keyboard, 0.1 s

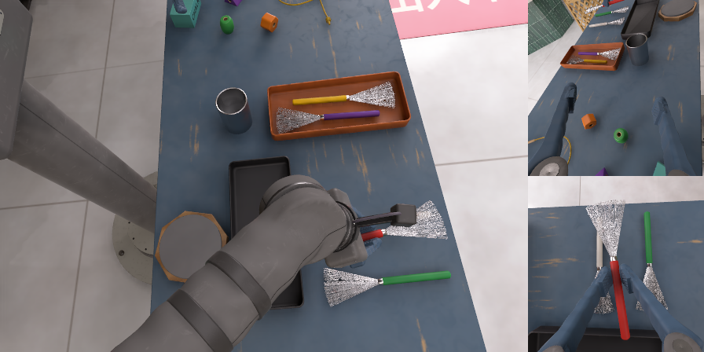R 115 592 118, 46 89 10, 21 -1 -98, 13. L -187 520 649, 48 56 -68, -86 44 -25, 124. Camera 1484, -10 93 37, 99 11 0

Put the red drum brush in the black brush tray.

R> a9 q4 x12
